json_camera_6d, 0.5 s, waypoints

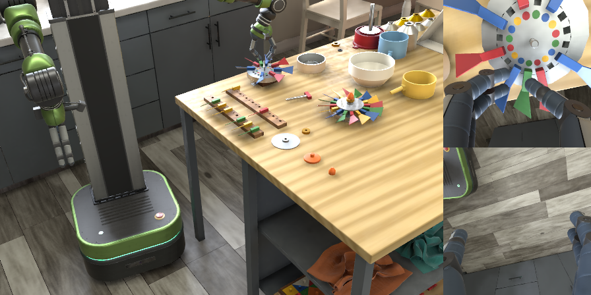R -435 -2 1402, 6 82 57, 35 52 -78, 126, tips 0 -75 146, 12 74 147, -12 74 147. L 182 -388 2177, 15 83 54, -97 22 -6, 19, tips 0 19 145, 12 -18 147, -12 -17 147. Base. Camera 1810, -6 -82 -56
{"right": {"position": [-0.435, -0.002, 1.402], "rotation": [0.935, -0.242, 0.260, 0.351, 0.515, -0.782], "gripper": 0.126, "thumb": [0.000, -0.075, 0.146], "index": [0.012, 0.074, 0.147], "middle": [-0.012, 0.074, 0.147]}, "left": {"position": [0.182, -0.388, 2.177], "rotation": [0.165, 0.520, -0.838, -0.974, 0.218, -0.057], "gripper": 0.019, "thumb": [0.000, 0.019, 0.145], "index": [0.012, -0.018, 0.147], "middle": [-0.012, -0.017, 0.147]}, "base": [0.000, 0.000, 0.000]}

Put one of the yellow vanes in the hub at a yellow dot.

{"right": {"position": [-0.435, -0.002, 1.402], "rotation": [0.935, -0.242, 0.260, 0.351, 0.515, -0.782], "gripper": 0.126, "thumb": [0.000, -0.075, 0.146], "index": [0.012, 0.074, 0.147], "middle": [-0.012, 0.074, 0.147]}, "left": {"position": [0.186, -0.384, 2.180], "rotation": [0.165, 0.519, -0.838, -0.973, 0.224, -0.053], "gripper": 0.019, "thumb": [0.000, 0.019, 0.146], "index": [0.012, -0.017, 0.147], "middle": [-0.012, -0.017, 0.147]}, "base": [0.000, 0.000, 0.000]}
